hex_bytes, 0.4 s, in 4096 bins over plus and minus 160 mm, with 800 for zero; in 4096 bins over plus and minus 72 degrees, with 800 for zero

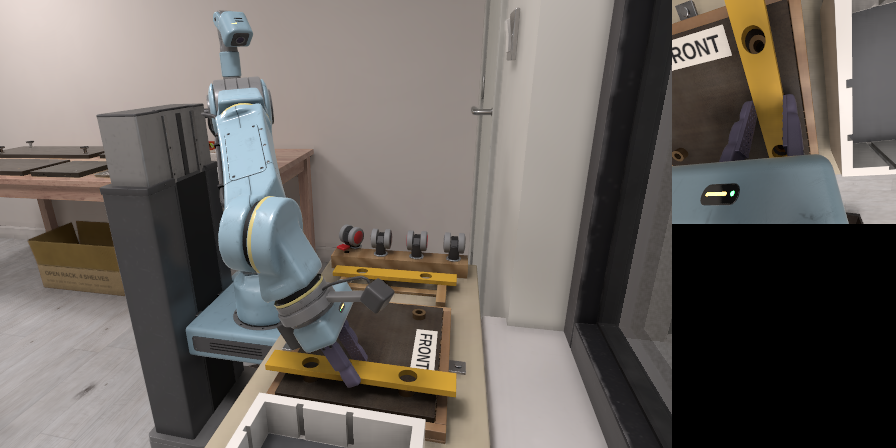R 3 336 426, 47 87 -12, -26 1 -97, 31. Camera 388, -1 33 94, 100 4 0

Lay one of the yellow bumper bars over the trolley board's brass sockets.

7F880180C800800800FC7
